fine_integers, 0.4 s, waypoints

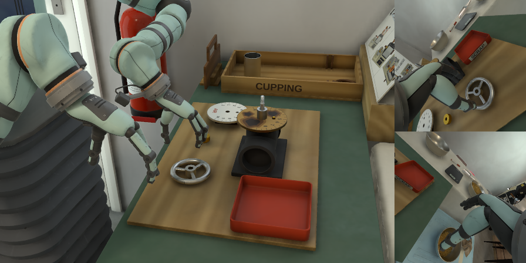R 427 -178 236, 0 0 -100, 100 0 0, 81, tips 13 -10 103, 18 89 104, 3 90 105. L 384 115 96, 1 0 -100, -99 -14 -1, 57, tips 13 -4 105, 18 -73 105, 3 -74 106. Base. Camera 742 -618 599, -35 79 -51, 92 38 -5
42724,-17804,23614,-22206,-22206,26,8060,1260,-1032,10331,1784,8896,10429,338,8961,10529,38426,11502,9624,-23724,20535,-69,5692,1279,-389,10460,1790,-7319,10536,325,-7362,10558,0,0,0

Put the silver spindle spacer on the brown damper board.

42750,-17798,23616,-22213,-22205,37,8060,1259,-1031,10331,1784,8896,10429,337,8961,10529,41157,13485,18105,-23718,20527,-17,5661,1296,-464,10459,1786,-7369,10532,326,-7415,10558,-3,3,0
